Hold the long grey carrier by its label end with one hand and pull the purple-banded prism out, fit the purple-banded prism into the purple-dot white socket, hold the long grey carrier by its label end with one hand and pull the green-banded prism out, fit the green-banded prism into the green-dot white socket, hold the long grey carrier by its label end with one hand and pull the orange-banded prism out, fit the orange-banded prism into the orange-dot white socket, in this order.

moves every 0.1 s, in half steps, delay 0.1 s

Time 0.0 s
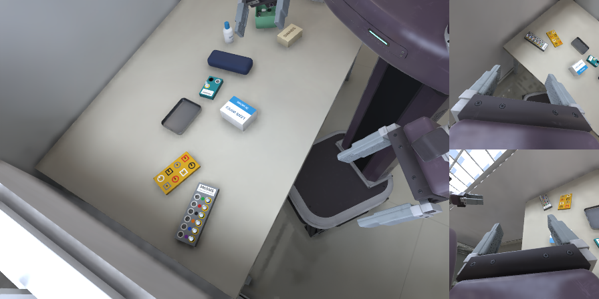C561 R505614386477531408414537534094e515527443 L536611287433574495492500600094e578499298

hold
R502504501 L500504500
R500516500e500518500 L500516500e500518500
R500532500e500534500 L502532501e500534500
R500544500e497546501 L502544501e500544496
R500550500e497550501 L500550500e499550493
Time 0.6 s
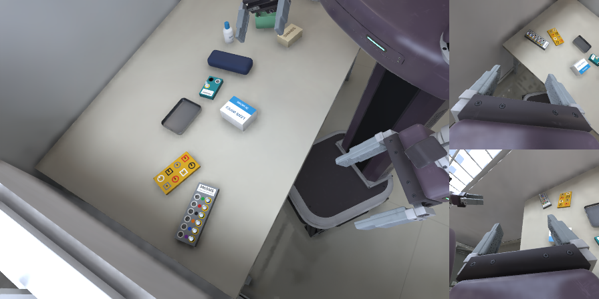C561 R505619386477531408414537534094e515531443 L536616287432574495492500600094e578503297

R502546501e500546500 L500546500e498546499
R502540501e500540500 L500540500e501540503
R500540500e500540500 L502540501e500540500
R500536500e501536498 L502536501e501536503
R502522501e506522496 L500522500e504524511
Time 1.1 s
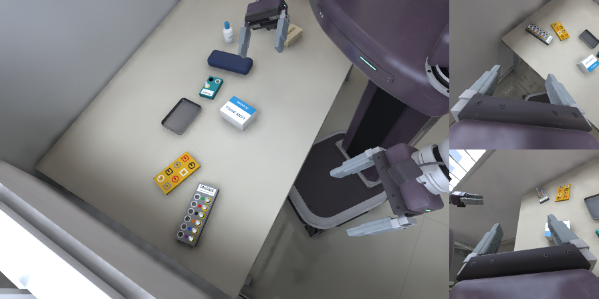C561 R505632386477531408414537534094e514544443 L536629287433574495492500600094e578516296

hold
hold
R500500500
hold
hold
